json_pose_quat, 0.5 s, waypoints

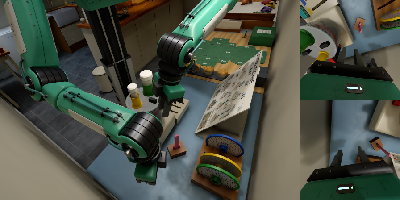R 620 -226 171, 0 0 -100, -70 71 0, 50. L 512 -90 260, -6 -21 -98, 97 -24 -1, 26. Base. Camera 778 -278 628, -64 34 -69, 57 81 -13
{"right": {"position": [0.620, -0.226, 0.171], "rotation": [0.001, -0.379, 0.925, -0.002], "gripper": 0.050}, "left": {"position": [0.512, -0.090, 0.260], "rotation": [0.066, 0.782, 0.614, -0.090], "gripper": 0.026}, "base": [0.000, 0.000, 0.000]}

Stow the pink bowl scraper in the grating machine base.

{"right": {"rotation": [0.000, -0.379, 0.925, -0.002]}, "left": {"position": [0.558, -0.073, 0.163], "rotation": [0.087, 0.813, 0.561, -0.129]}}
